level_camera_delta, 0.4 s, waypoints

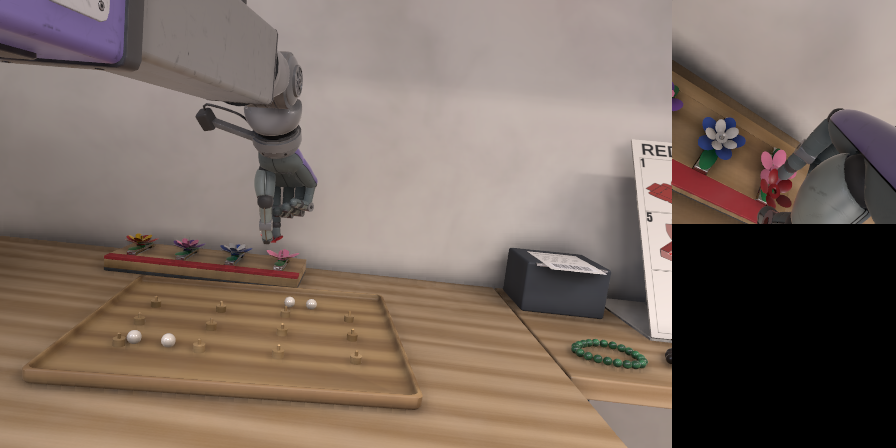R -80 144 765, -1 100 -6, 21 6 98, 11, tips 15 26 122, 15 69 123, 6 36 85, -8 31 76, -18 32 69. Base. Camera 225, 1 16 99, 100 -9 0

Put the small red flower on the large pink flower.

R514510535501482501497t500502500i500499500m500500500r500500500l501500500 B500500500
